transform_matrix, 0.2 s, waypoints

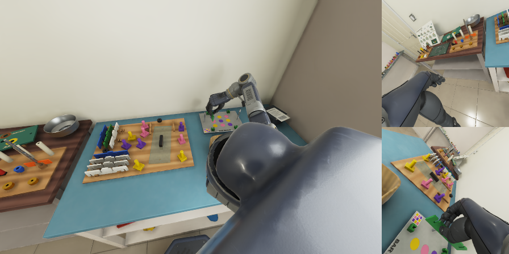R 369 -629 114, 25 -3 -97, 68 72 15, 0, tips 15 38 124, 24 53 125, 5 53 125, -10 43 56, -22 41 51. L 354 393 283, 0 0 -100, -100 0 0, 96, tips 15 12 123, 21 -106 124, 4 -106 125, -13 -107 122, -28 -104 102. Base. Head -52 44. Camera 82 -65 603, 44 -57 -70, -79 -62 0
right matrix: -0.693 0.675 0.253 0.369 0.692 0.722 -0.032 -0.629 -0.204 0.152 -0.967 0.114; gripper: 0.000; thumb: 0.015 0.038 0.124; index: 0.024 0.053 0.125; middle: 0.005 0.053 0.125; ring: -0.010 0.043 0.056; little: -0.022 0.041 0.051
left matrix: -0.001 -1.000 -0.002 0.354 -1.000 0.001 0.000 0.393 0.000 0.002 -1.000 0.283; gripper: 0.096; thumb: 0.015 0.012 0.123; index: 0.021 -0.106 0.124; middle: 0.004 -0.106 0.125; ring: -0.013 -0.107 0.122; little: -0.028 -0.104 0.102
base: 0.000 0.000 0.000
head: -0.906 0.769

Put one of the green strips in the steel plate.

right matrix: -0.694 0.676 0.247 0.365 0.691 0.722 -0.037 -0.635 -0.203 0.145 -0.968 0.084; thumb: 0.016 0.055 0.118; index: 0.022 0.045 0.122; middle: 0.005 0.044 0.121; ring: -0.010 0.042 0.056; little: -0.021 0.041 0.051
left matrix: -0.001 -1.000 -0.001 0.354 -1.000 0.001 -0.001 0.393 0.001 0.001 -1.000 0.283
